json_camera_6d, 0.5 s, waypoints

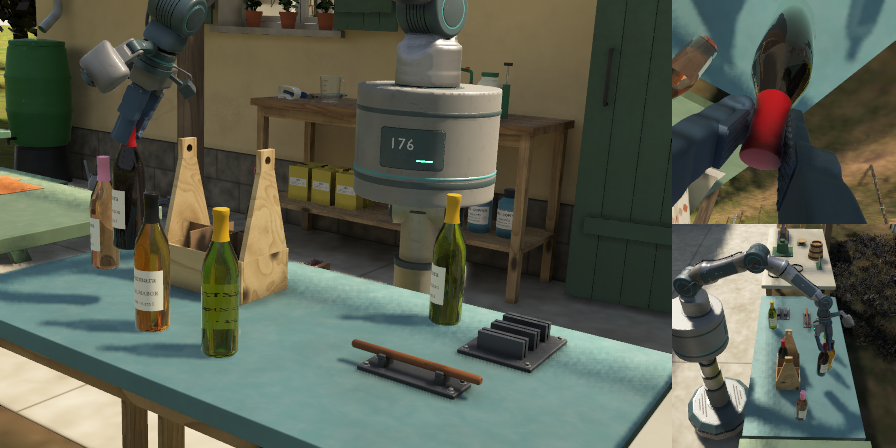R -383 -159 1445, -46 83 31, -26 21 -94, 25. Base. Camera 514, 4 -97 -23
{"arm": {"position": [-0.383, -0.159, 1.445], "rotation": [0.847, 0.517, -0.123, -0.263, 0.208, -0.942], "gripper": 0.025}, "base": [0.000, 0.000, 0.000]}

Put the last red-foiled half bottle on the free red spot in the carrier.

{"arm": {"position": [-0.312, -0.213, 1.540], "rotation": [0.634, 0.596, -0.493, -0.688, 0.144, -0.711], "gripper": 0.000}, "base": [0.000, 0.000, 0.000]}
